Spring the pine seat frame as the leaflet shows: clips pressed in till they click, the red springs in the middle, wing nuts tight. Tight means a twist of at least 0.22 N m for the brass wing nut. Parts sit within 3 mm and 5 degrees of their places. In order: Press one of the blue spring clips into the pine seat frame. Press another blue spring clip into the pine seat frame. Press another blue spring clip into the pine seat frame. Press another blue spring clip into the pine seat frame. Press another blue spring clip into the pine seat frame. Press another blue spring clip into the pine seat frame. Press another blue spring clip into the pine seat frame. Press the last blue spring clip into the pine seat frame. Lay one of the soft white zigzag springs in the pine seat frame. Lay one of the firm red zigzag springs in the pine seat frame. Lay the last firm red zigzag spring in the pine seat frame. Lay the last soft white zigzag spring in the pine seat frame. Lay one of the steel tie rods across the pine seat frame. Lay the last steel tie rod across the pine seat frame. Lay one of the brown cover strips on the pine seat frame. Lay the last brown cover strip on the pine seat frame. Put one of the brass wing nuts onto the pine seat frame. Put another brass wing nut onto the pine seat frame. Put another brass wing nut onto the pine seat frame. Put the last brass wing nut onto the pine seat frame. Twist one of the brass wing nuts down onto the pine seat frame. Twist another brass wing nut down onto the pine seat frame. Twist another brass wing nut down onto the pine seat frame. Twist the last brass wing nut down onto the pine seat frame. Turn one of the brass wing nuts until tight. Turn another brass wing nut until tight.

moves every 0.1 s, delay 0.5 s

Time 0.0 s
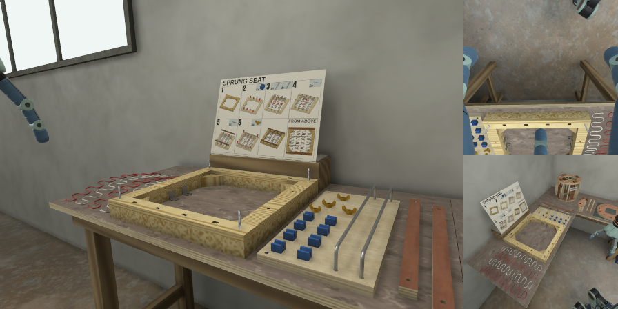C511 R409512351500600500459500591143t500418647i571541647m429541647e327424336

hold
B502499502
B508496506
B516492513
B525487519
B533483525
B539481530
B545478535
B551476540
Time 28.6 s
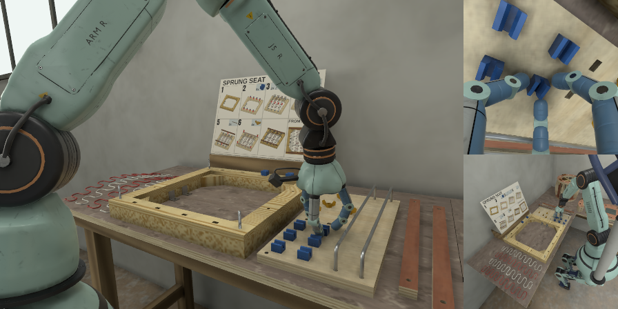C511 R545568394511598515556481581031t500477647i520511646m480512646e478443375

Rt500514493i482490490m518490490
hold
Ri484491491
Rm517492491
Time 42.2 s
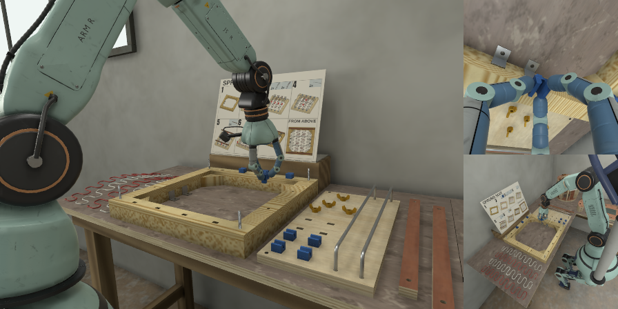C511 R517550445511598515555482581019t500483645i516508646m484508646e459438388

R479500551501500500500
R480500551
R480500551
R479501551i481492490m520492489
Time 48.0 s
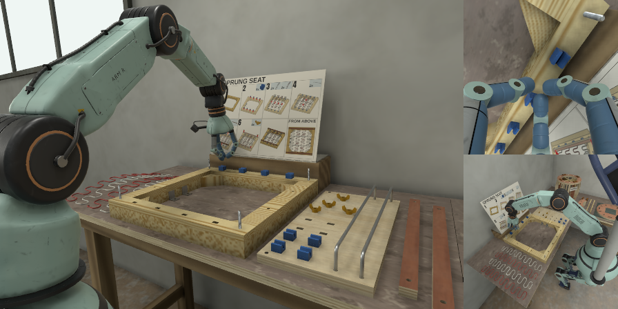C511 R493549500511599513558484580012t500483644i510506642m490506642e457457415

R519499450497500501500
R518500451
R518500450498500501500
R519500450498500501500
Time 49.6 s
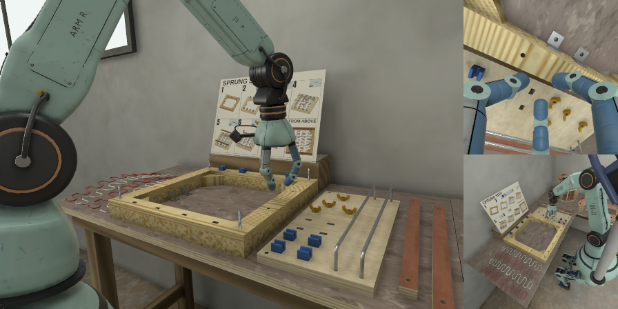C511 R526549411504600505557493582031t500477647i520512647m480512646e461434377

R508528482498500501500
R503528493498500501500
R501521499498500500500
R500511500
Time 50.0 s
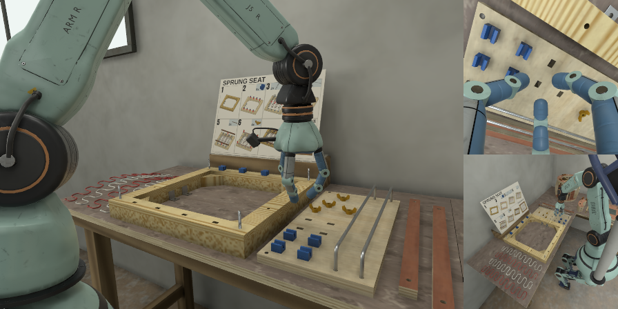C511 R534550389502600503557496582031t500477647i520512647m480512646e466435372

hold
R500500500500500500500
hold
R500501500
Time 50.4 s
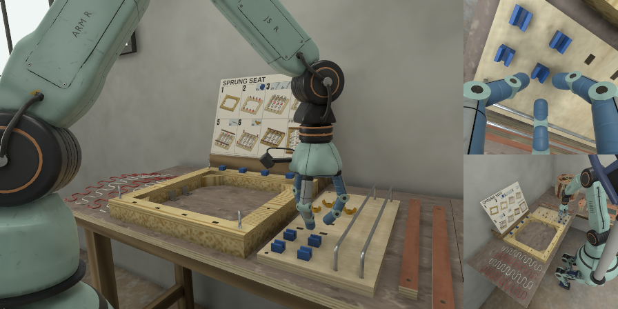C511 R537561382500600501557499582031t500477647i520512647m480512646e474439373

R500506501
R501511502
R501512502
R501510501499500501500
hold
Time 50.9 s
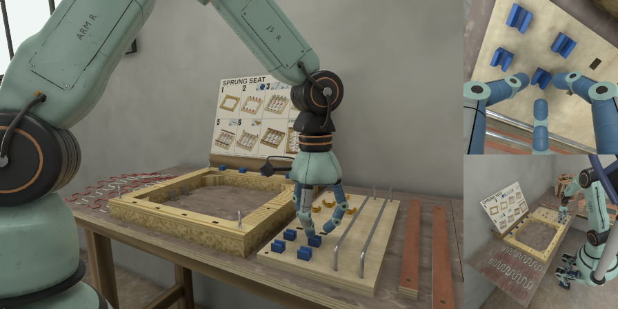C511 R537562382500600500557500582031t500477647i520512647m480512646e474440373

R500502501500500500500
hold
Rt500506500i496497500m504498500
hold
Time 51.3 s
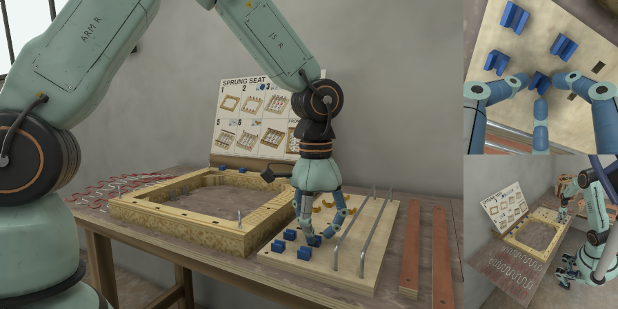C511 R537567382500600500557500582031t500477647i520512647m480512646e477442374

Ri495497500m504498500
Rt500504498i495497498m505497498
Rt500509495i489494494m511493494
Rt500512494i485492492m515491492
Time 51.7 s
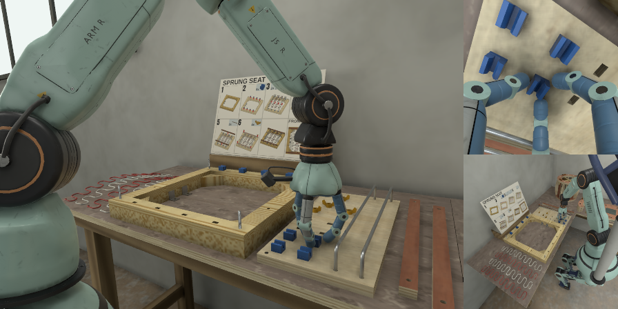C511 R537568383500600500557501582031t500477647i520512647m480512646e478442374

Rt500510495i487493493m513492493
Rt500512495i484492491m517491491
Rt500513494i483491490m518491490
hold
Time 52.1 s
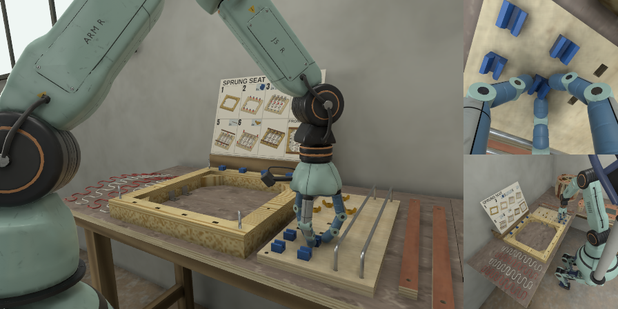C511 R537568383500600500557501582022t500482647i517509647m483510647e478442374

Rt500512494
R500494500
R500484500i484492491
R499472500
R497461500
R488460503
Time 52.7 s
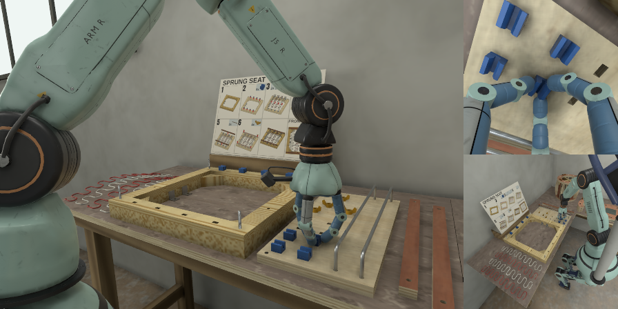C511 R537568383500600500557501582019t500484646i515508646m484509646e478442374

R472467507
R459479511
R452491513i483492491m518491490
R450499513
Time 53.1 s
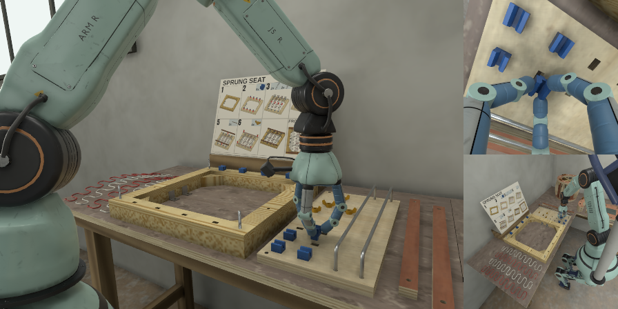C511 R537559383500600500557500582019t500484646i515508646m484509646e471437372

R450501513
R450501513
R450501514
R455507512
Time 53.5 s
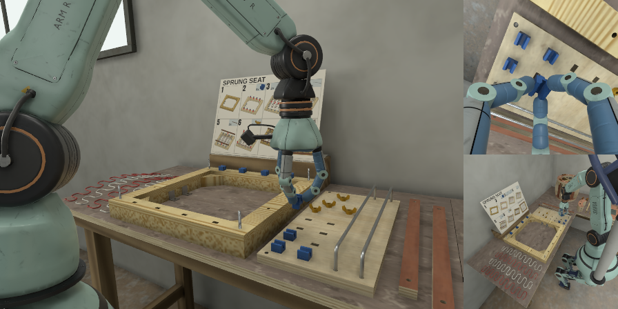C511 R523546386500600500557500582019t500484646i515508646m484509646e454430370

R466515509
R479520506501500501500
R491520503
R498514501
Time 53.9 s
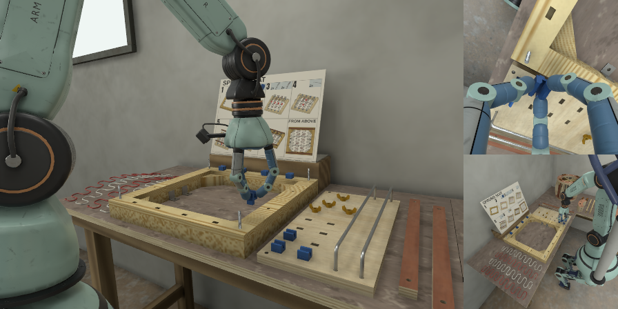C511 R501546392500600499557500582019t500484646i515508646m484509646e439426366

R500506500m519492490
hold
hold
R499502500501501498500
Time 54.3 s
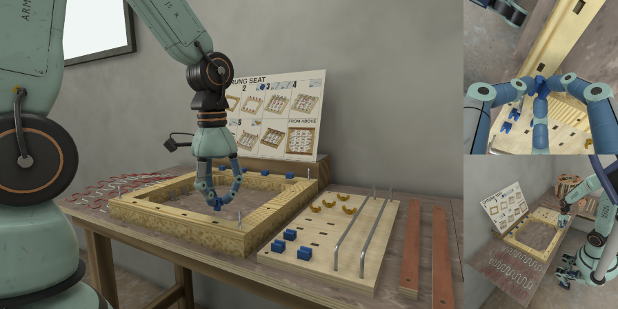C511 R488553396500600500557500582019t500484646i515508646m484509646e439426366

R498505499502501496500t500511495i482493490m519491489
R499504499
R500503500
R501503500
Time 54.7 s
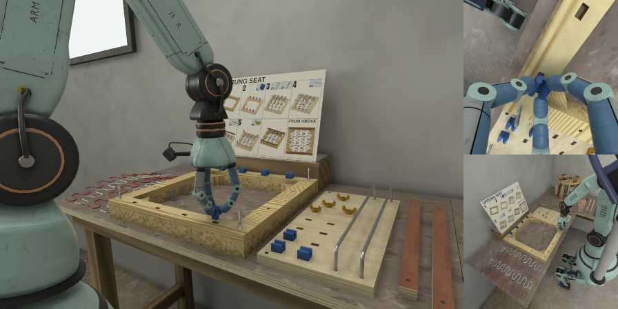C511 R488556396500600500557500582019t500484645i516508646m484509646e441426367

R500504500
hold
hold
hold
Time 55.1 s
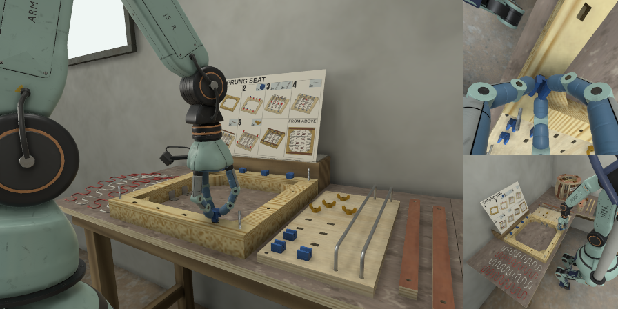C511 R487557395503600502558497582019t500484645i515508646m484509646e440426367

R500503500t500518491i473488483m527486482
R500506500t500523486i468485476m532483475
R500507500i467484475m533483474
R500506500
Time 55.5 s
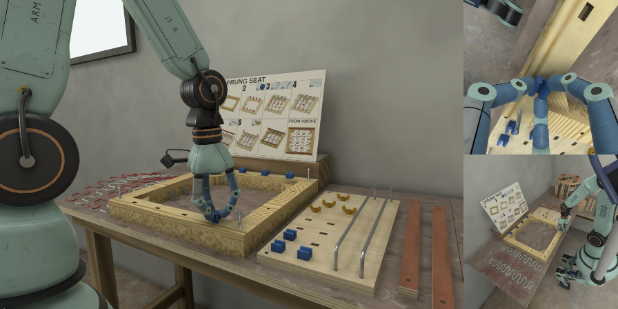C511 R487558396503600502558497582019t500484645i516508646m484509646e441426367

R500506500t500519489i468487477m534488476
R500508500
R500510500
R500511500t500520488i470485478m531485478
hold
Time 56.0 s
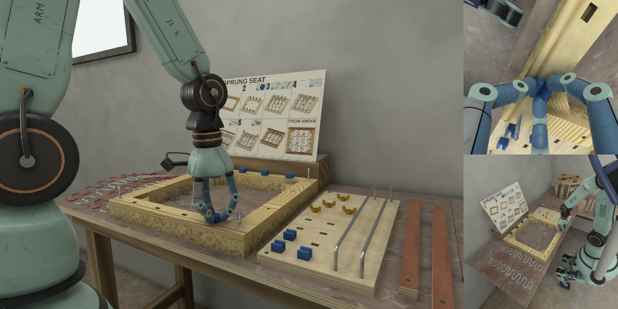C511 R487560395503600502558497582014t500488644i515506645m484506644e443427368

R501510502
hold
hold
R501509502t500509495i484493491m517493491
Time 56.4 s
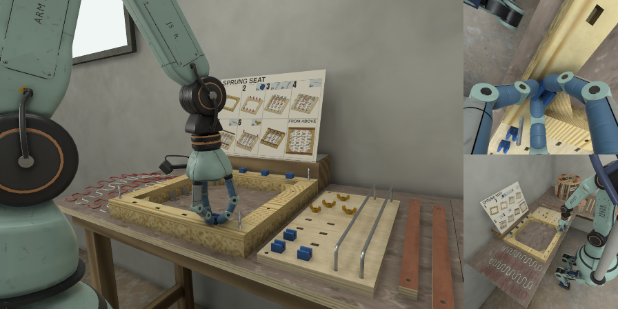C511 R487561394503600502558496582012t500490642i514504644m485504644e443427369

R501508501t500499500i499500500m501500500
R501506501t500498500i502501500m498501500
R501504501t500496500i503502500m497502500
R500502501t500492502i506506502m494506502
R500500501t500488503i508509503m493509503
R500497500t500485505i509510504m492510504
R500496500t500486504i508510503m493510503
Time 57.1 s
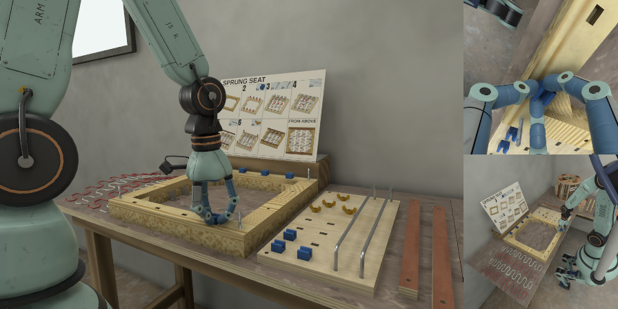C511 R487562395503600502558496582014t500488643i515503643m484504644e443427369

R500497500t500494502i504505502m499504501
Rt500501500i499501500m502500500
Ri498498500
hold
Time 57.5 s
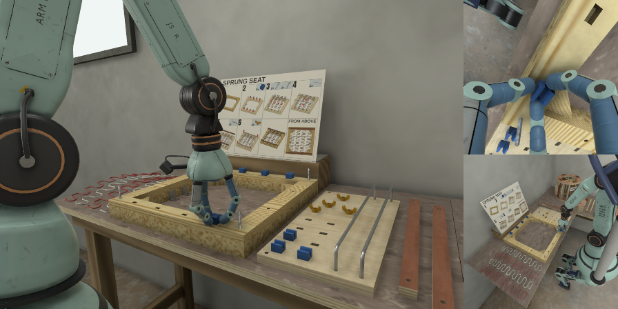C511 R487561395503600502558497582028t500480644i520509645m479509645e443427368

R500499500
R500491500i499499500
R502481500
R512476498499500501500
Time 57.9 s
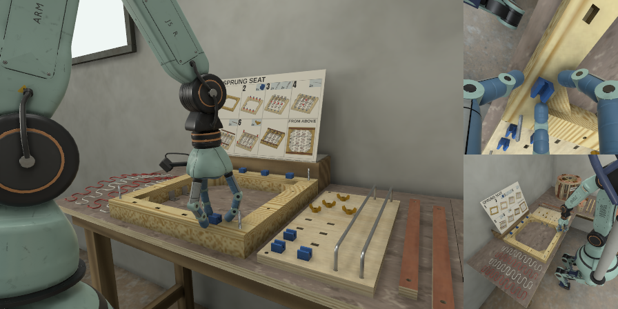C511 R487560395503600502558497582042t500472647i525515647m476515647e442427368

R524477496
R536486495
R544495494t500501500i499500500m501499500
R548499494499500501500t500507497i491495496m509494496
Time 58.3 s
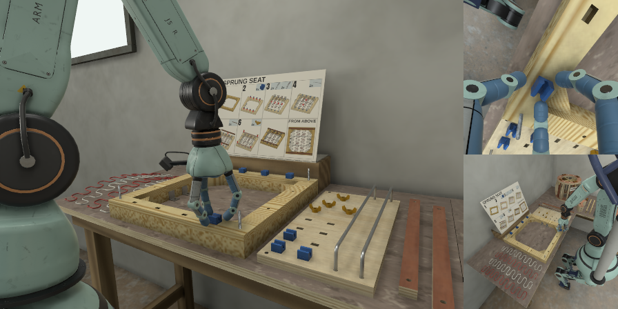C511 R487557395503600502558497582038t500473647i523513647m477514647e439426365

R549501494t500503500i497499500m503498500
R547505493t500509497i488493495m512493495
R542511494t500499502i502501502m498502502
R528520496500499500500
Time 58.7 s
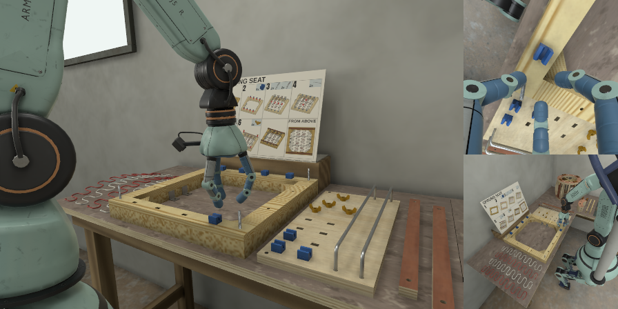C511 R499549393502600501558498582038t500473647i523513647m477514647e443427367

R514527498t500496502
R505524500
R500518501499500500500
R499510500m499500500
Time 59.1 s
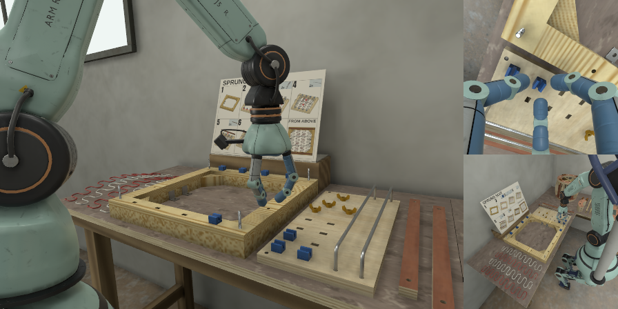C511 R520551390501600501558499582022t500480645i515509644m485509644e459432372

hold
hold
hold
hold
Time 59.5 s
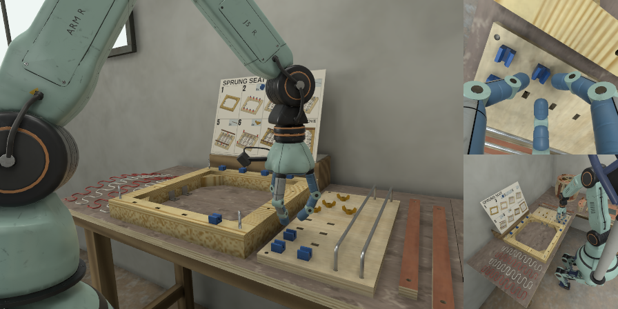C511 R526561389500600501557500582030t500477647i520511647m480512647e467436375

R500506501
R501511501
R501512501
R501510502
R500506501
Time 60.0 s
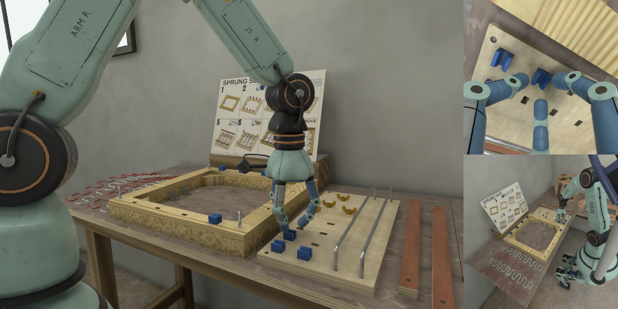C511 R526562389500600500557500582031t500476647i520511647m480512647e468437375

hold
R500500500
Rt500506500i495497500m505497500
hold
